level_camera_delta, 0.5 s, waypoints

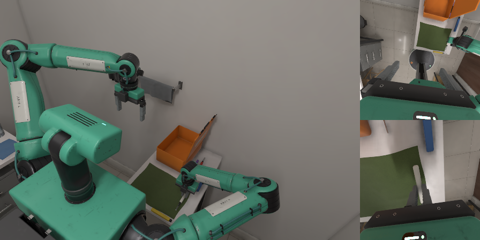R 131 1014 657, 0 100 1, 88 1 -48, 12. L -152 532 712, 0 100 0, 87 0 -49, 110. Base. Camera 1063, 6 61 79, 99 -10 0

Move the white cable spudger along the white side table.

R388498563500500500496 L499500500500500500500 B500500500
